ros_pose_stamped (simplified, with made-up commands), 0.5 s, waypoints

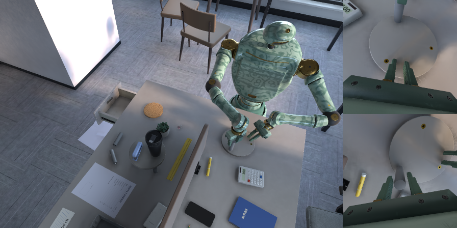R 601 -19 834, 0 1 -100, -77 63 1, 37. L 480 74 772, 43 -48 -77, -75 -66 -1, 19. Base. Camera 1433 -29 2053, -56 -27 -78, -42 91 -1
right_pose: {position: {x: 0.6014, y: -0.0186, z: 0.8338}, orientation: {x: 0.428, y: -0.904, z: -0.004, w: 0.000}}
right_gripper: {position: 0.0367}
left_pose: {position: {x: 0.4802, y: 0.0743, z: 0.7715}, orientation: {x: 0.855, y: -0.389, z: 0.313, w: 0.139}}
left_gripper: {position: 0.0191}
base: {forward: 0.0000, left: 0.0000, turn_left: 0.000}

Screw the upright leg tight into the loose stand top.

right_pose: {position: {x: 0.6010, y: -0.0194, z: 0.8326}, orientation: {x: 0.832, y: -0.555, z: -0.004, w: 0.000}}
left_pose: {position: {x: 0.4801, y: 0.0745, z: 0.7654}, orientation: {x: 0.858, y: -0.388, z: 0.308, w: 0.137}}
left_gripper: {position: 0.0193}
